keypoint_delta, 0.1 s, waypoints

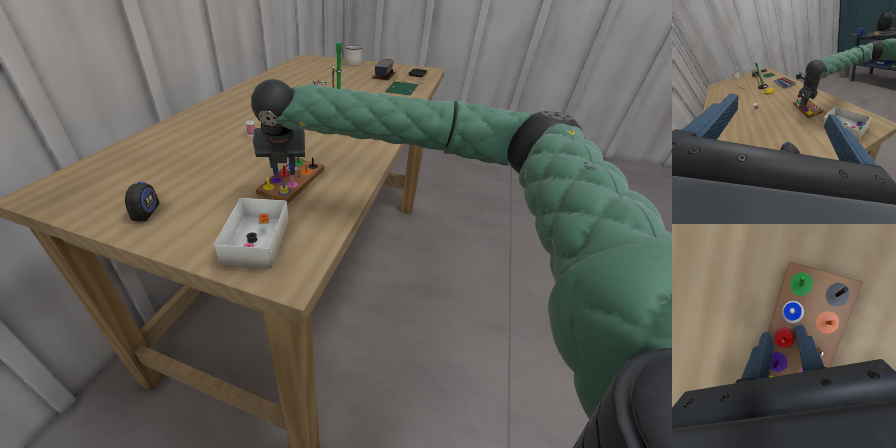R -128 426 763, -3 92 39, 100 2 5, 30. L -523 148 488, 74 7 67, 60 40 -70, 110. Camera 457, 0 62 79, 100 0 0

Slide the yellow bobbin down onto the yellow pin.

R500495500499500500499501500 L500500500500500501500500500
